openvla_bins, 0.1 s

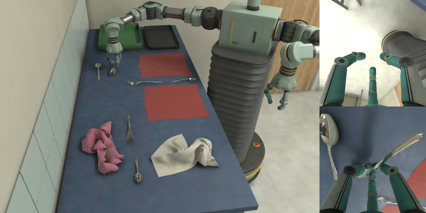R -266 -255 1718, 0 79 61, 100 4 -6, 0, tips 0 -9 146, 6 2 146, -5 1 147. L 509 -16 1217, 0 80 61, -89 -28 37, 40, tips 0 28 146, 24 -14 147, -24 -14 147. Base. Camera 874, 0 -80 -61

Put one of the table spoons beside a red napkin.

128 131 131 128 128 128 0 128 129 127 127 127 127 128 128 127 128 128 128 128 128 128 73 128 128 128 128 128 128 128 128 128 128 128 128
